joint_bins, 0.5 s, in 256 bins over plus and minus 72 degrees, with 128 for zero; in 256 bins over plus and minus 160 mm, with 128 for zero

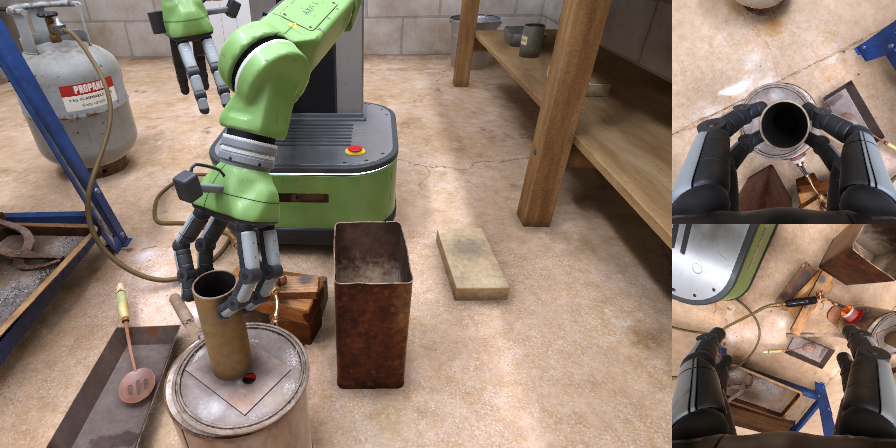R joints -12 -52 89 77 124 148 101, 370 -122 455, 1 7 -100, 85 53 5, 126, tips 18 -74 147, 18 74 147, -18 74 147, -18 -74 147. L joints -15 47 10 23 24 -61 91, 746 -2 339, 42 -22 -88, -45 -89 0, 36, tips 18 26 147, 18 -26 147, -18 -27 147, -18 28 147. Torso joints 242. Camera 1119 167 681, -84 -8 -54, -8 100 -2

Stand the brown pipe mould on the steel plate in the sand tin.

128 128 128 128 128 128 128 255 128 128 128 128 128 128 128 128 128 128 128 128 128 119 139 137 132 115 131 39 128 121 125 128 137 124 128 137 124 128 119 124 128
